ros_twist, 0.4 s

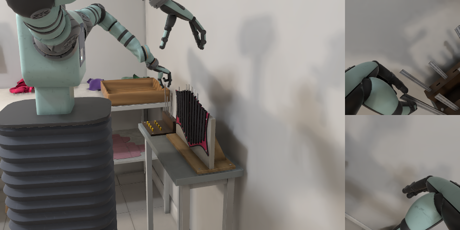R 359 -334 483, 0 0 -100, 100 0 0, 81, tips 13 -10 103, 18 89 104, 3 90 105. L 424 517 189, 8 3 -100, -97 -25 -9, 9, tips 13 -24 104, 13 -54 105, 6 -37 62. Base. Camera 201 -1249 581, 14 95 -29, 99 -15 0

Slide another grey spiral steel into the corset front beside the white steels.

right_twist: {linear: {x: 0.000, y: 0.000, z: 0.000}, angular: {x: 0.00, y: 0.00, z: 0.00}}
right_gripper: {position: 0.081}
right_thumb: {thumb_x: 0.000, thumb_y: 0.000, thumb_z: 0.000}
right_index: {index_x: 0.000, index_y: 0.000, index_z: 0.000}
right_middle: {middle_x: 0.000, middle_y: 0.000, middle_z: 0.000}
left_twist: {linear: {x: 0.000, y: 0.000, z: 0.000}, angular: {x: 0.00, y: 0.00, z: 0.00}}
left_gripper: {position: 0.000}
left_thumb: {thumb_x: 0.000, thumb_y: -0.015, thumb_z: 0.000}
left_index: {index_x: 0.000, index_y: 0.015, index_z: 0.001}
left_middle: {middle_x: 0.000, middle_y: 0.000, middle_z: 0.000}
cmd_vel: {linear: {x: 0.000, y: 0.000}, angular: {z: 0.000}}
